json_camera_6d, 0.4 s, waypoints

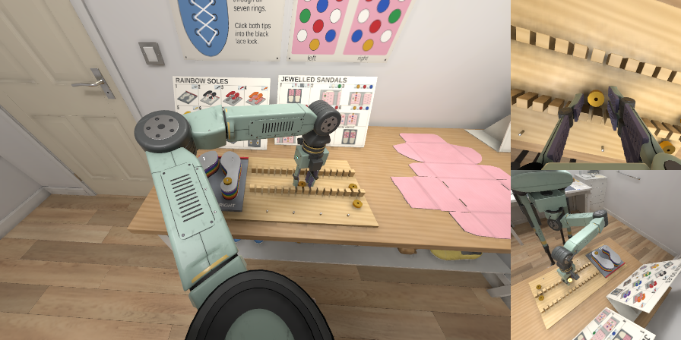R 169 41 606, 0 71 71, 98 -14 14, 40. Base. Head 3 45. Camera 497, 0 -71 -71
{"arm": {"position": [0.169, 0.041, 0.606], "rotation": [-0.194, -0.694, 0.694, 0.981, -0.137, 0.137], "gripper": 0.040}, "base": [0.000, 0.000, 0.000], "head": [0.051, 0.785]}

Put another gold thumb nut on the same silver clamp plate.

{"arm": {"position": [0.169, 0.045, 0.610], "rotation": [-0.194, -0.694, 0.693, 0.981, -0.138, 0.136], "gripper": 0.040}, "base": [0.000, 0.000, 0.000], "head": [0.050, 0.785]}
